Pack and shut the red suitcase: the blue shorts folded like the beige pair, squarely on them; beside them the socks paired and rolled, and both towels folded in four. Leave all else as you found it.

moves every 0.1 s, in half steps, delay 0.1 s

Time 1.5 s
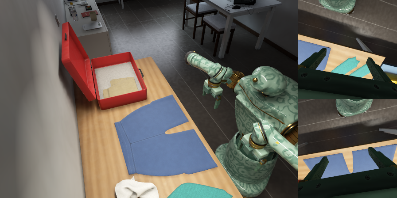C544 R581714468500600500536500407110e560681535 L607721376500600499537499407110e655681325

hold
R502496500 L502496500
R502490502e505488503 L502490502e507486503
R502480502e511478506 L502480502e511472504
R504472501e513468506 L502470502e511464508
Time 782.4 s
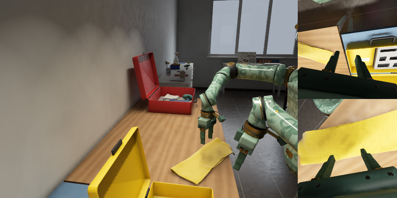C515 R571635525500600500435500424075e614551576 L575611427478596514444500417043e609573352

R517570502500502500500
R511552504
R504532502
R503524500
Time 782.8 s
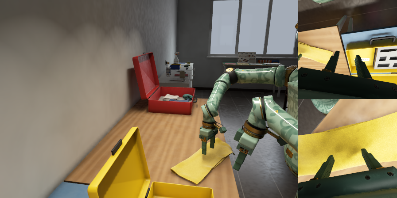C515 R574648525501600500434500425075e614559575 L575611427478596514444500417043e610573352

R502522499
R500522500
R500522500
R500524500
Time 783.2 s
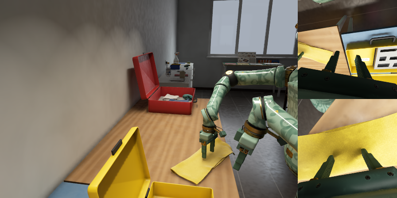C515 R574653525501600500434500425075e613562574 L575611427478596514444500417043e610573352

R503522500
R502512499
hold
hold
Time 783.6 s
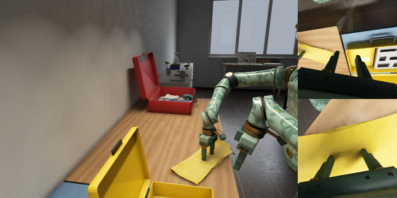C515 R574656525500600499434500425075e613565574 L575611427478596514444500417043e610572352

hold
R501504502500500500494
hold
hold
R503504500
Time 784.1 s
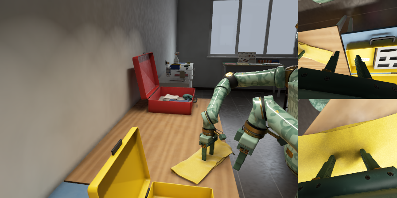C515 R574656525500600499434499425069e614565574 L575611427478596514444500417043e610573352

R503504500502500499494
hold
hold
hold
R503504500500500500494
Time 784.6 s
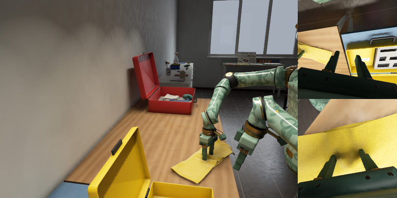C515 R574656525500600500434500425063e613565574 L575611427478596514444500417043e610573352

hold
hold
hold
R503504500502500499494
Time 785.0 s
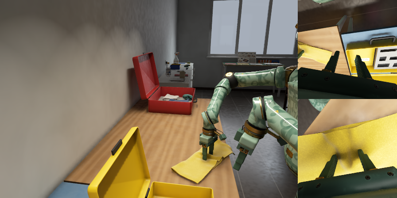C515 R574656525499600500434499425057e613565574 L575611427478596514444500417043e610573352

hold
hold
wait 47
R503504500499500498494
hold
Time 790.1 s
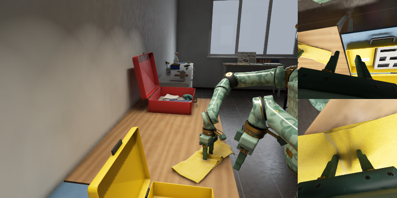C515 R574656525499600500434500425051e613565574 L575611427478596514444500417043e610573352

hold
R501504502502500499497
hold
hold
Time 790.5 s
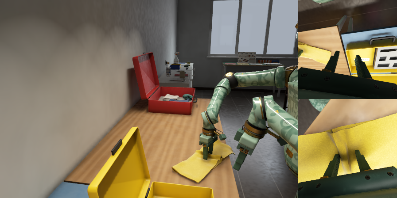C515 R574656525500600500434500425043e613565574 L575611427478596514444500417043e610573352

R503504500500500500496
hold
hold
R503504500502502499494
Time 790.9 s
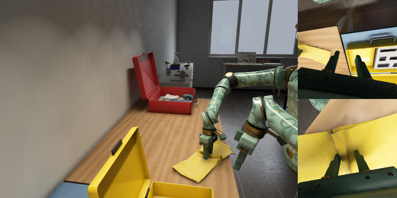C515 R574656525499600500434499425039e613565574 L575611427478596514444500417043e610573352

hold
hold
hold
hold
R501504502499500498493
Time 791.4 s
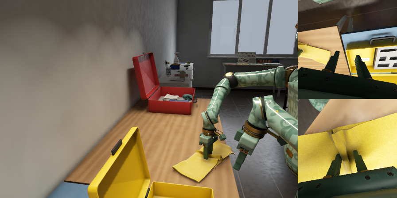C515 R574656525500600500433500425034e613565573 L575611427478596514444500417043e610573352

hold
hold
hold
R504504502500500500493
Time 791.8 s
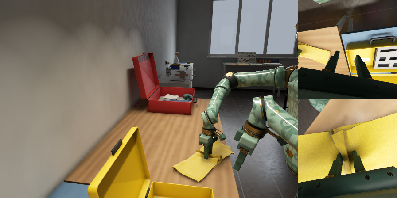C515 R574656525500600499433500425027e613565573 L575611427478596514444500417043e610573352

hold
R503504500502500499497
hold
R503504500500500500495
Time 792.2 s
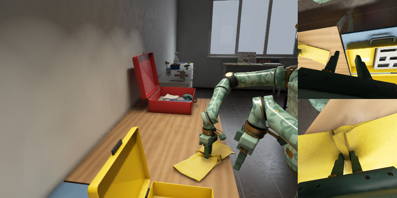C515 R574656525500600500433500425019e613565574 L575611427478596514444500417043e610573352

hold
hold
hold
R501504502502500499493
hold
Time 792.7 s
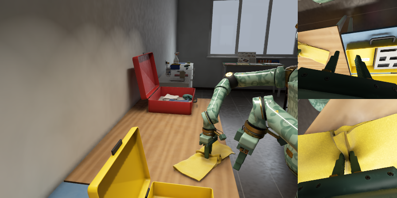C515 R574656525499600500434499425015e613565574 L575611427478596514444500417043e610573352

hold
hold
R503504500500500500495
hold
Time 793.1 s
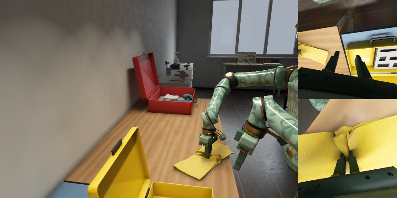C515 R574656525500600500434500425009e613565573 L575611427478596514444500417043e610573352

hold
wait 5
R501490502
R501478502
R500470500
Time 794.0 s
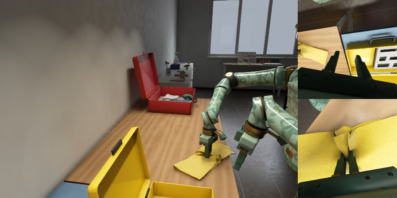C515 R574655525500600500434500425009e613564574 L575611427478596514444500417043e610573352

R500466500
R503466500
R501468502
R500468500
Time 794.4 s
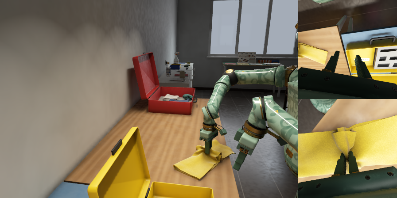C515 R574649525500600500434500425009e614560575 L575611427478596514444500417043e610572352

R499468498
R500468500
R500468500
R501468502
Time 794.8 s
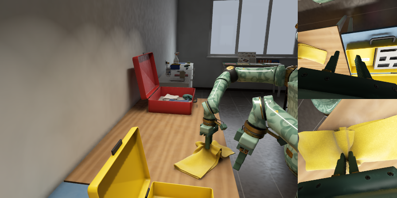C515 R574642525500600500434500425009e614556577 L575611427478596514444500417043e610573352

R500470500
R502480499
hold
hold
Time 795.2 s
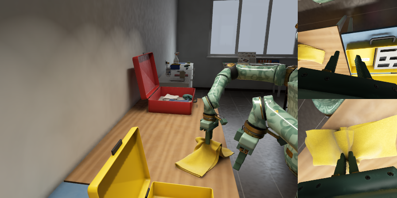C515 R574636525500600500434500425009e615552577 L575611427478596514444500417043e610572352

hold
hold
R498476501
R495454504
R494444505
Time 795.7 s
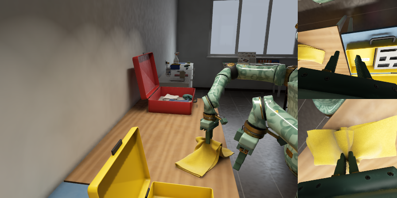C515 R574634525500600500434500425009e615551578 L575611427478596514444500417043e610573352

R494446505
R493446504
R495446504
R495446504
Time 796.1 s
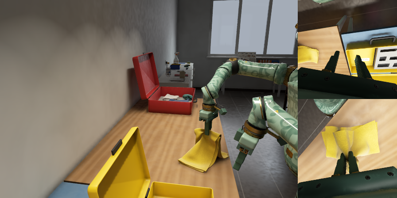C515 R572623526499600500434499425009e617545579 L575611427478596514444500417043e610573352

R494446505
R494446505
R494446505
R494446502
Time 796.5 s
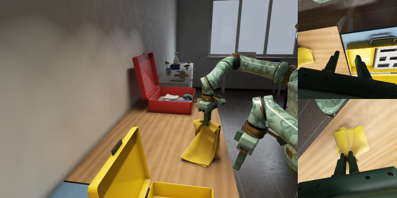C515 R571611527500600500434499425009e618538579 L575611427478596514444500417043e610573352

R494448502
R497468503
hold
hold
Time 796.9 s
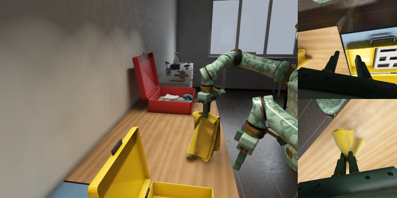C515 R570601528500600499434499425009e620533579 L575611427478596514444500417043e610572352

R500498500
hold
hold
hold
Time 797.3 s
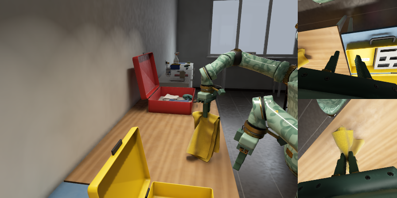C515 R570601528500600500434500425009e620533579 L575611427478596514444500417043e610573352

hold
hold
hold
hold
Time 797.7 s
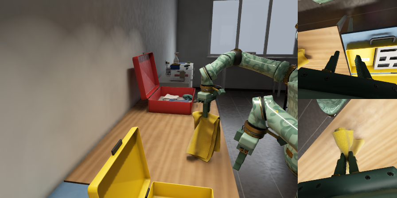C515 R570601528500600500434500425009e620533579 L575611427478596514444500417043e610573352

hold
hold
hold
hold
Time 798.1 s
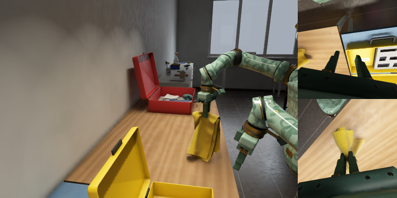C515 R570601528500600500434500425009e619533579 L575611427478596514444500417043e610573352

hold
hold
hold
hold
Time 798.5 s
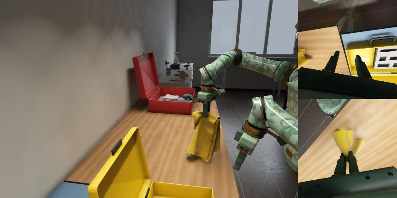C515 R570601528500600500434500425009e620533579 L575611427478596514444500417043e610573352

hold
hold
hold
hold
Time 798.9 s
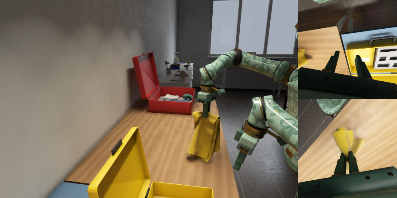C515 R570601528500600500434500425009e620533579 L575611427478596514444500417043e610573352

hold
hold
hold
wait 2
R500482528502496499500 L500494526503506503500
